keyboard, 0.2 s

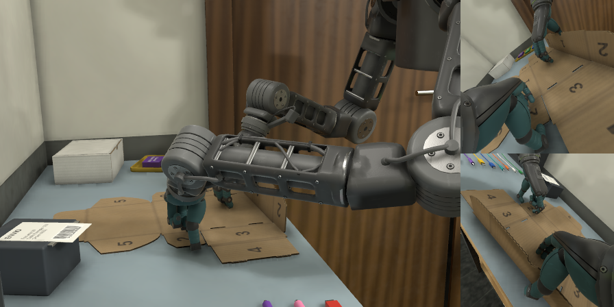R 25 326 1058, 13 99 6, -85 14 -51, 69, tips 15 5 124, 21 91 125, 4 87 125, -12 89 122. L -78 348 861, -3 99 10, 24 11 -96, 32, tips 16 -14 108, 16 -80 109, 6 -44 74, -10 -40 66. Base. Camera 349, 0 21 98, 100 2 0

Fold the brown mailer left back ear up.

R> z2 index 0 -1 0 L> a1 r1 w2
